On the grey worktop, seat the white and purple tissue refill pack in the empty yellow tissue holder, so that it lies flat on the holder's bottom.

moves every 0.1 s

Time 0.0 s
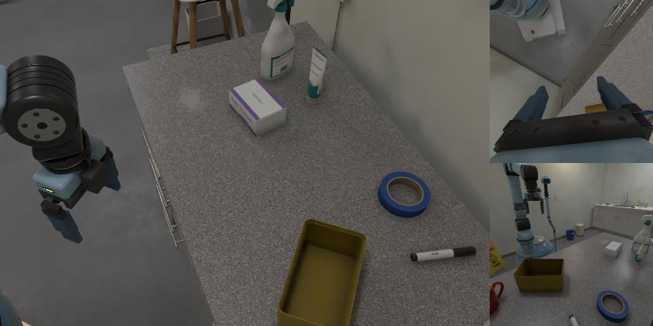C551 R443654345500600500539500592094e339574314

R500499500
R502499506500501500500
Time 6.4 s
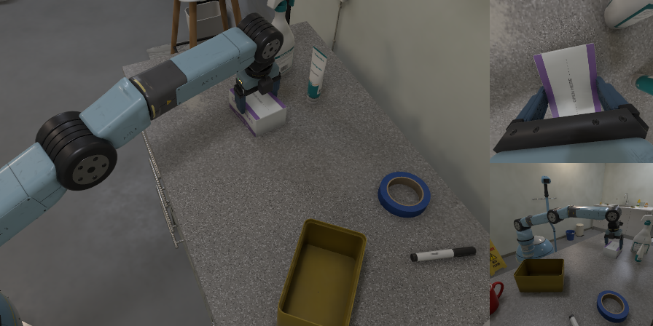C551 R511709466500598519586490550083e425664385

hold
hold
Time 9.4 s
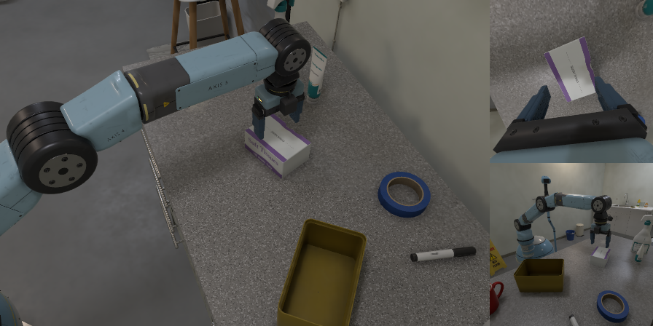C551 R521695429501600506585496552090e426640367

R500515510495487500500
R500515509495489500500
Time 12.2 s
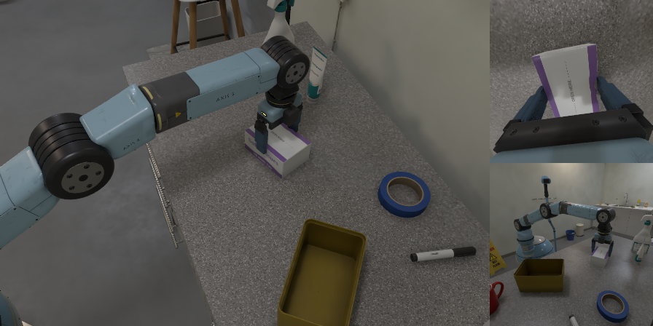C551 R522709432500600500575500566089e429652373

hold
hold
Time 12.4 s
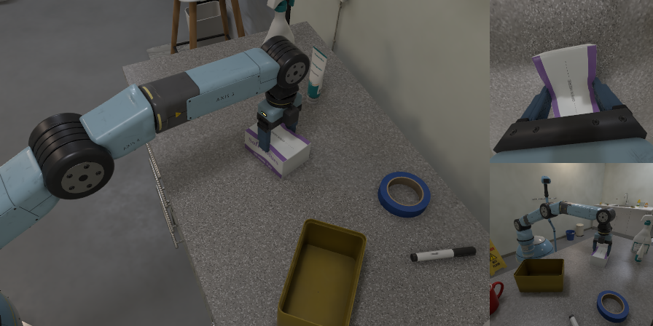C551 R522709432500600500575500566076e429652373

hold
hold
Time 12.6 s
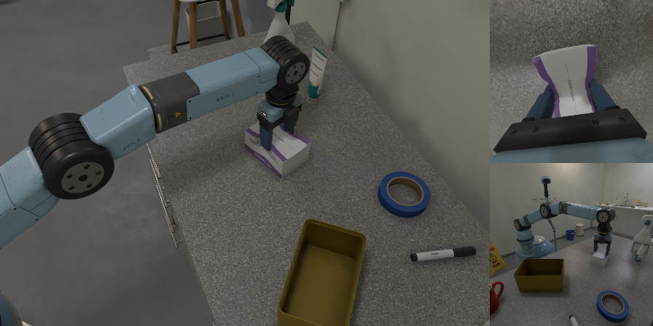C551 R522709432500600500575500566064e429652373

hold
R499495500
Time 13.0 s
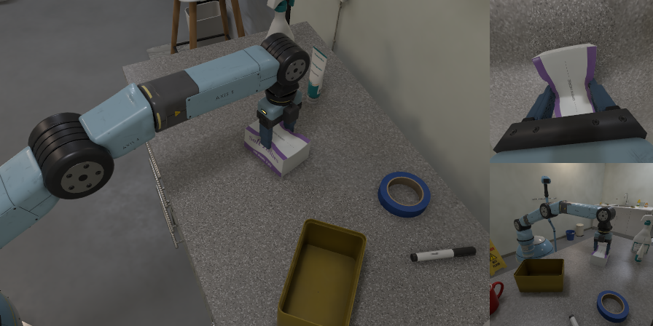C551 R522706432500600500575500566064e429652372

R501470491
R503463482500504500500
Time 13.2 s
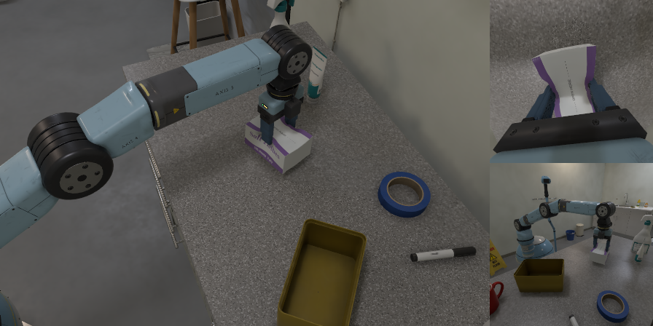C551 R523699429500600500576500565064e429651372

R505461472500511500500
R506465462500515500500
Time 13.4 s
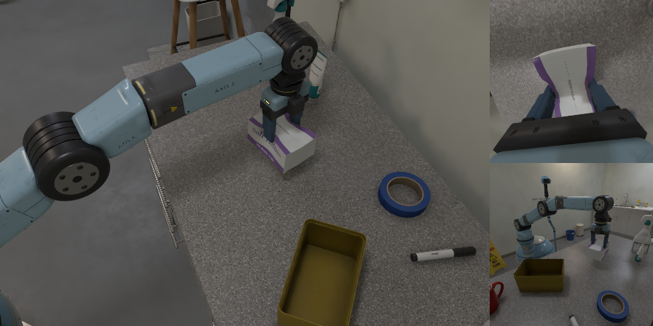C551 R524692423500600500582500558064e429648369

R506470456500517500500
R507476452500518500500
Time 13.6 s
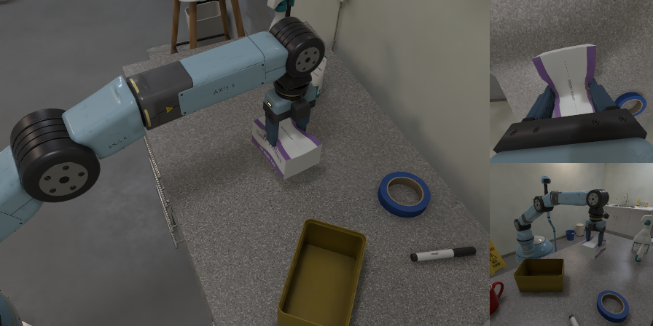C551 R526686413500600500588500547064e428641363

R508480450500518500500
R509484449499518500500
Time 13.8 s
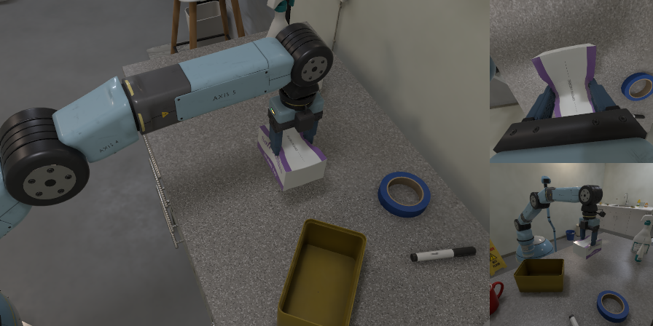C551 R528682402500600500594500534064e427634357

R509487448499518500500
R508490448500518500500
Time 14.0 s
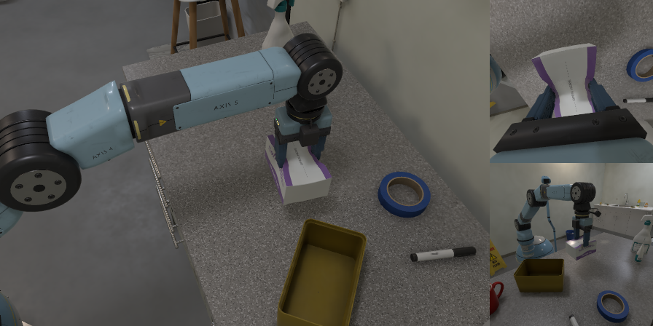C551 R530681391500600500598500521064e427631352

R508492447500518500500
R509495448500518500500
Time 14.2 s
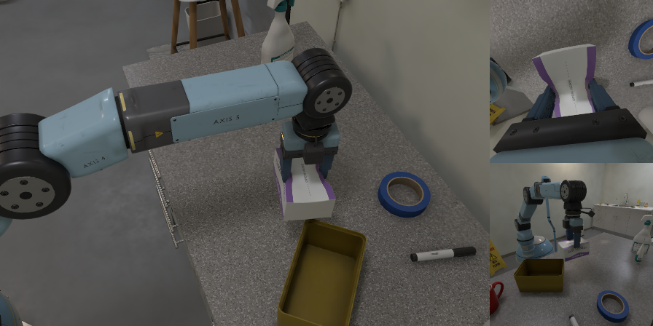C551 R532680379500600500600500508064e426627347

R509496447500518500500
R509496447500518500500
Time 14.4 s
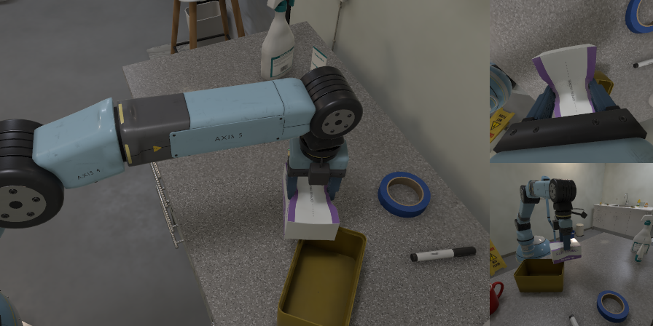C551 R533679371500600500600500498064e426625342

R509498448499518500500
R508499450499517499500
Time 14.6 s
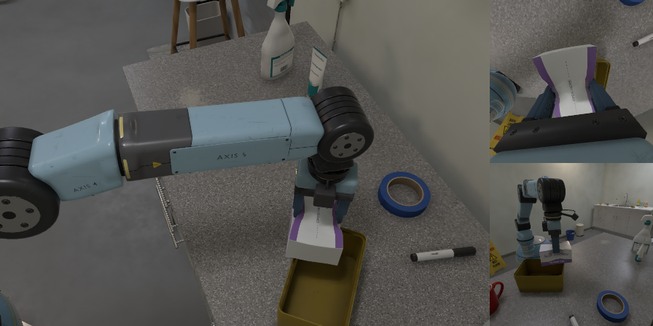C551 R536679357500600500598500481064e427624337

R506501456500515499500
R505501464500512500500
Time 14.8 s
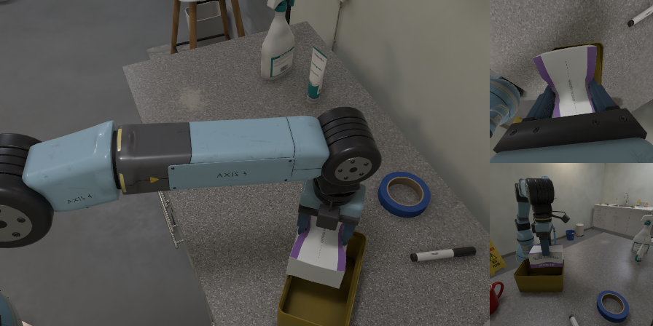C551 R537680350500600500596500473064e427623333

R504501474499507500500
R503500484499503500500
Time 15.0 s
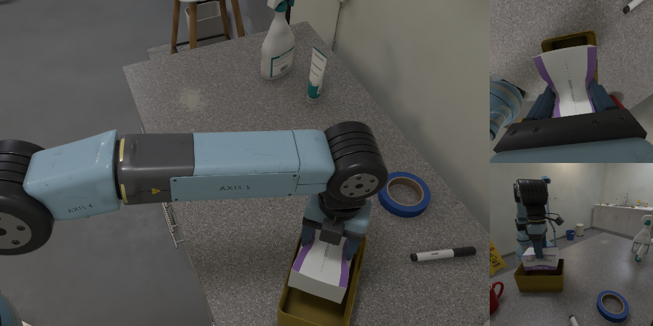C551 R538680343500600500594500467064e428623331

R501499492
R500499495
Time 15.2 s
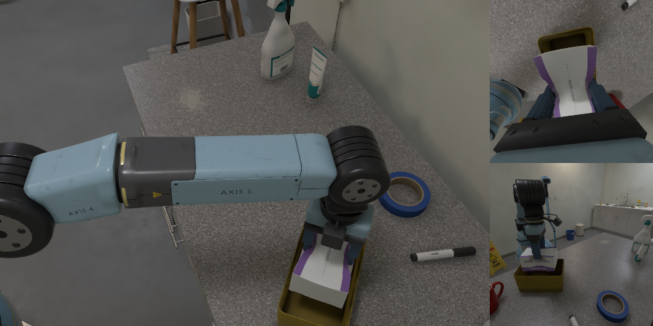C551 R539681341500600500594500466064e428623330

hold
hold
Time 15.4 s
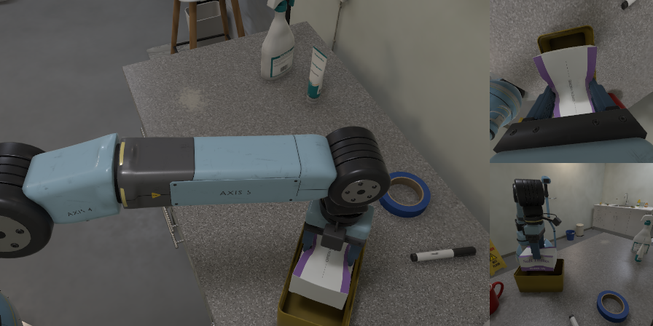C551 R539680341500600500594500466064e428623330

hold
R500505499
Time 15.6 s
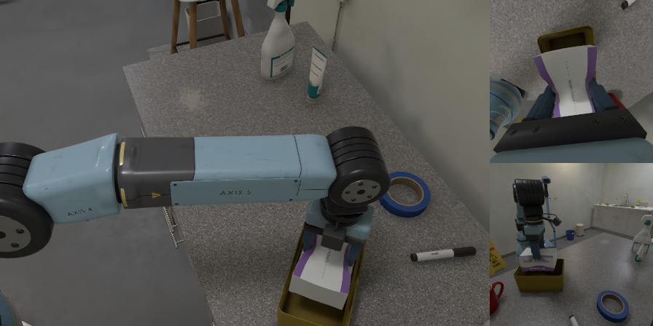C551 R539681341500600499594500466064e428623330

R500513498
R500522498
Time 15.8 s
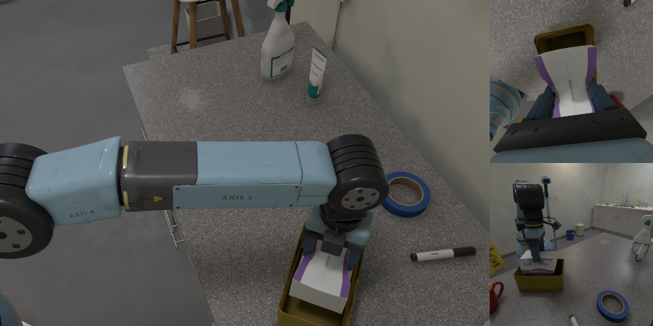C551 R539685340500600499594500466064e428623330

R499527499
R499533500
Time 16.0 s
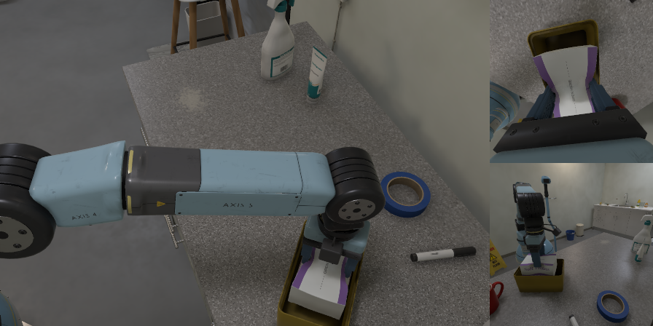C551 R539692340500600499594500466064e428624330

R499534500
R499531501
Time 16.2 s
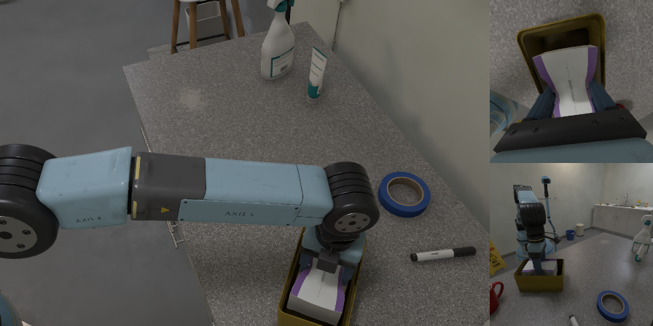C551 R539700340500600499594500466064e429625330

R499525501
R499517501
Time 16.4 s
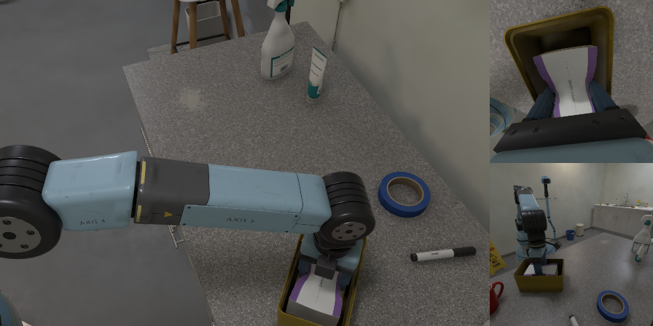C551 R539705340500600499594500466064e430626331

R499511500
R500506500
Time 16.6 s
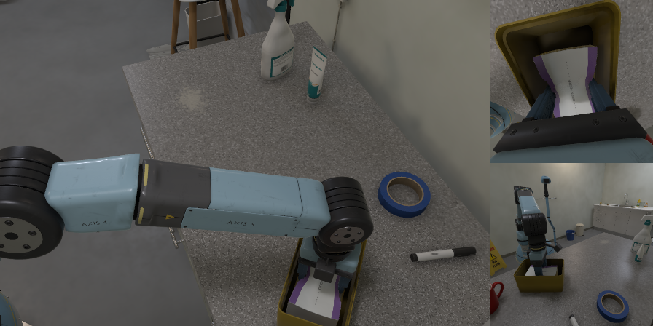C551 R539707340500600499594500466064e430626331

R500503500
R499501500
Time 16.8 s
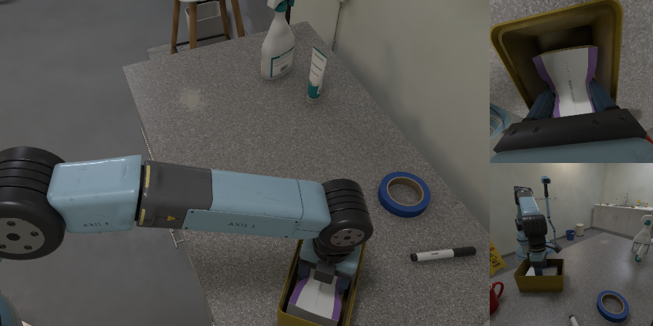C551 R539708340500600499594500466064e430627331

hold
hold
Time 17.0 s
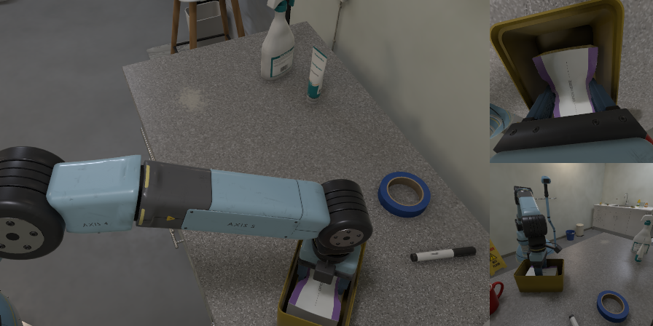C551 R539708340500600499594500466064e430627331

hold
R499499500501500500518
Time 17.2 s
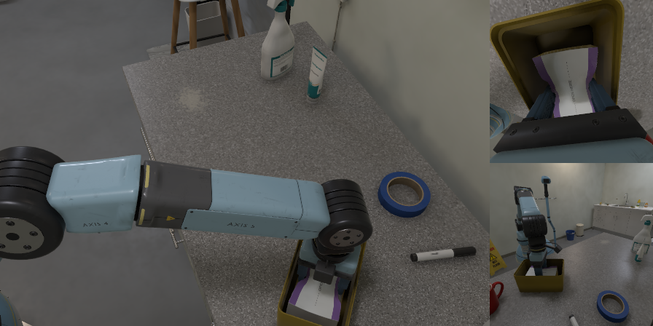C551 R539708340500600500594500466064e430627331

hold
R500498500500500500500
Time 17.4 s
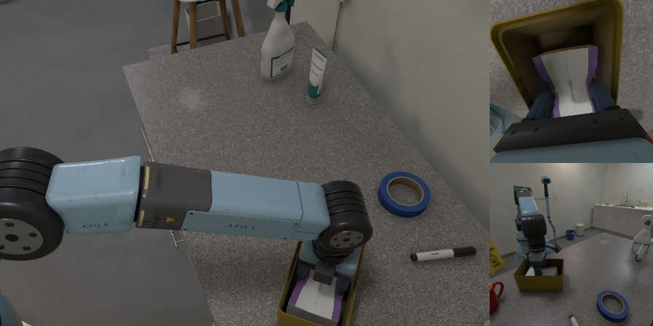C551 R539708340500600500594500466065e430626331

hold
hold
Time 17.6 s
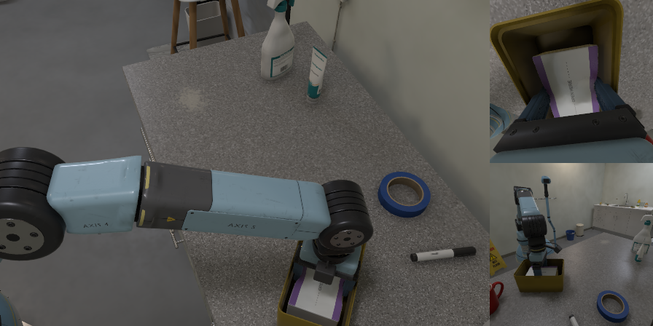C551 R539708340500600500594500466082e430627331

hold
R499497500
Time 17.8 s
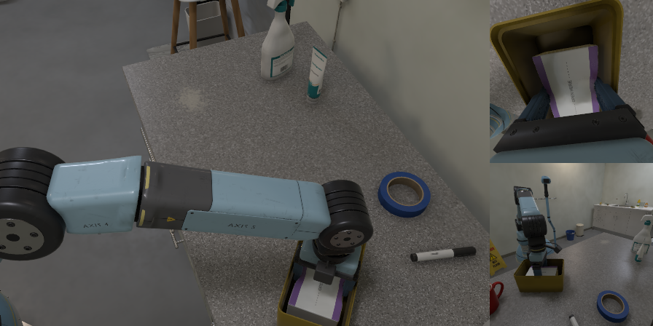C551 R539708340500600500594500466082e430627331

R499493500
R499488500
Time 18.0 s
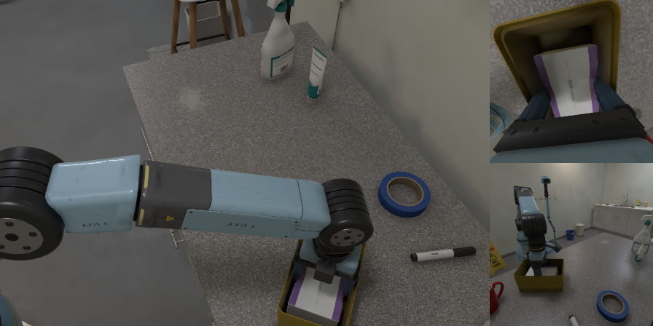C551 R539707340500600500594500466082e430626331

R499483501
R499476501
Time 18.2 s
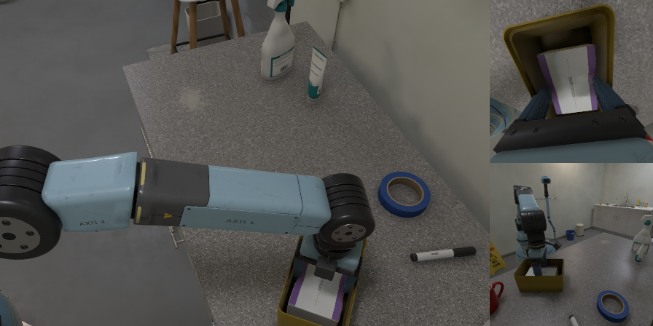C551 R539703340500600500594500466082e430626331

R500468500
R499461500500500500512
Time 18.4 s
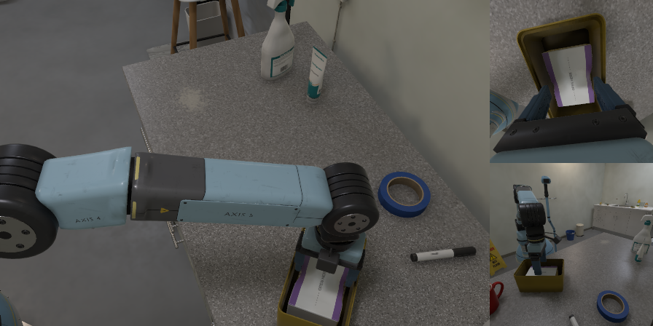C551 R539696340500600500594500466082e429625330

R499456500
R499456500
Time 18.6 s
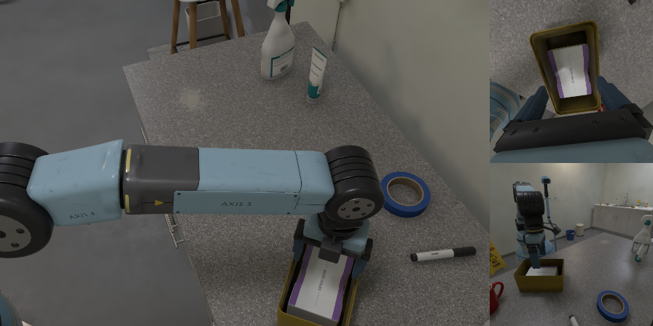C551 R539689340500600500594500466093e428623330

R500462500
R500471500
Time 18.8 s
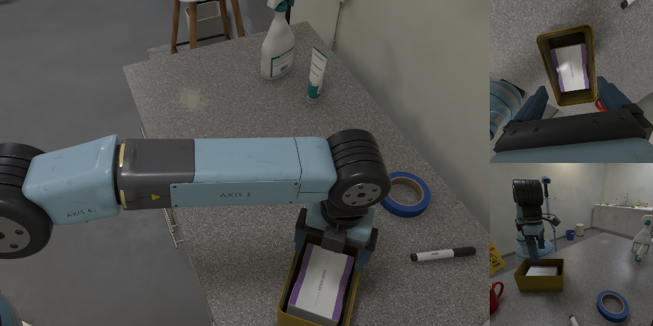C551 R539679340500600500594500466094e428623330

R499481500
R499490500
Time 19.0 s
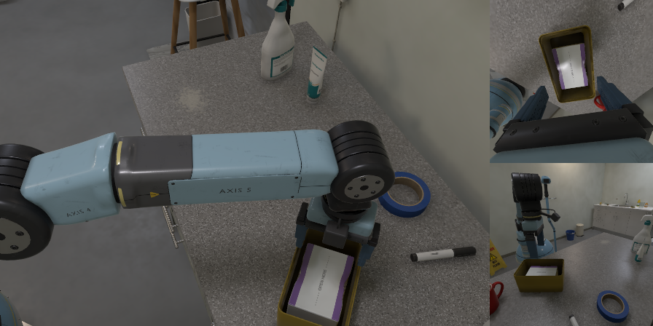C551 R539676340500600500594500466094e428623329

hold
hold
